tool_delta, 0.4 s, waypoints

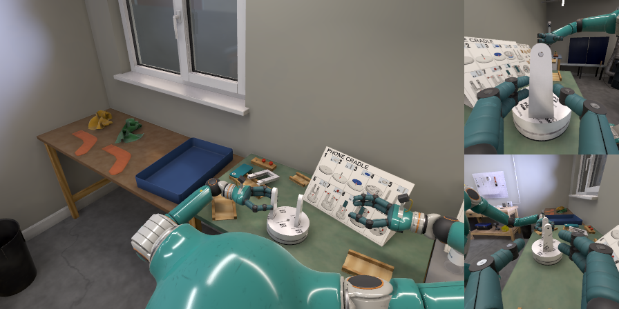R 366 644 728, -87 8 49, 49 -1 87, 53, tips 0 -36 145, 12 35 147, -12 34 147. L 128 745 880, 91 -1 -42, -42 6 -91, 35, tips 0 26 145, 12 -26 147, -12 -27 146. Base. Camera 855, -1 52 85, 100 2 0

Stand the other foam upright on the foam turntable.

R500500500500500500501t500500500i500500500 L499500500500500500518t500509500i500491500m500491500 B500500500
